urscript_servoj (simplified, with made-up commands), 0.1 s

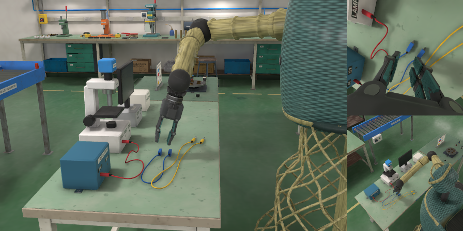R joints 86 25 71 116 -119 -68 172, 617 83 86, 25 13 -96, -92 -27 -28, 35. Torso joints 753. Base. Camera 264 1351 598, 23 -92 -31, -97 -23 -1
servoj([1.4940, 0.4282, 1.2444, 2.0232, -2.0826, -1.1826, 3.0097])
rq_move(174)
set_torso([0.753])
set_base([0.000, 0.000, 0.0000])

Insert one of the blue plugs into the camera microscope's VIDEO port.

servoj([1.3779, 0.4721, 1.3475, 2.0345, -2.1482, -1.2652, 3.0064])
set_base([0.000, 0.000, -0.0001])
